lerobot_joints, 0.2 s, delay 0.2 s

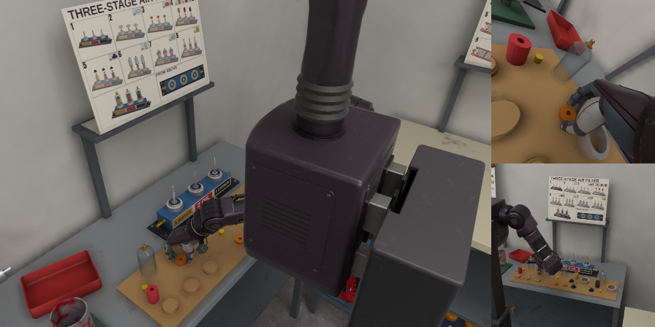R joints 8 30 -43 94 11 -46 29, 424 -109 25, 0 0 -100, 95 32 0, 27, tips 12 18 105, 20 58 106, 5 57 106, -8 34 55, -18 33 50. Torso joints 851. Base. Camera -91 410 852, 42 -70 -58, -85 -53 2
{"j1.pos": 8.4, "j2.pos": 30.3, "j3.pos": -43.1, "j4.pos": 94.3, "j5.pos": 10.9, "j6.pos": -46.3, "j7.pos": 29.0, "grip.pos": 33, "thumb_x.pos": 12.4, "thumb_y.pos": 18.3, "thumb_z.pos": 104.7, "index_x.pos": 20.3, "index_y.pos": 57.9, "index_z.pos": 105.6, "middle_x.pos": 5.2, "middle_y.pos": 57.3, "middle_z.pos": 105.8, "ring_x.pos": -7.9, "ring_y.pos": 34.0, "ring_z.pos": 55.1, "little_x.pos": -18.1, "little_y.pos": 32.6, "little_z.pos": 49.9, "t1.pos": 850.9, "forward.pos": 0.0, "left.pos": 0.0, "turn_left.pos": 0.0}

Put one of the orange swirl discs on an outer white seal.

{"j1.pos": 8.6, "j2.pos": 31.8, "j3.pos": -42.5, "j4.pos": 99.0, "j5.pos": 12.0, "j6.pos": -50.3, "j7.pos": 29.3, "grip.pos": 13, "thumb_x.pos": 13.4, "thumb_y.pos": 30.5, "thumb_z.pos": 102.1, "index_x.pos": 19.3, "index_y.pos": 50.9, "index_z.pos": 103.5, "middle_x.pos": 5.2, "middle_y.pos": 50.1, "middle_z.pos": 103.6, "ring_x.pos": -8.8, "ring_y.pos": 34.0, "ring_z.pos": 51.1, "little_x.pos": -16.5, "little_y.pos": 32.6, "little_z.pos": 46.7, "t1.pos": 850.9, "forward.pos": 0.1, "left.pos": 0.0, "turn_left.pos": 0.0}
